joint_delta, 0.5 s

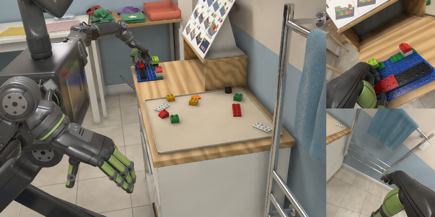R joints 117 115 -69 129 -79 97 -164, 241 -439 243, 0 0 -100, 100 0 0, 96, tips 15 -12 123, 21 106 124, 4 106 125, -13 107 122, -28 104 102. L joints 101 99 -112 42 129 -68 -51, 241 754 27, -5 -21 -98, -98 -19 9, 17, tips 16 -23 108, 18 -64 108, 6 -45 63, -10 -43 56, -22 -42 51. Torso joints 304. Base. Camera 391 -976 679, -3 88 -47, 100 0 -6

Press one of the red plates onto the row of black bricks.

R500500501500500501500500 L499502498500501502497485t499498498i501506497m500500500r500500500l501501501
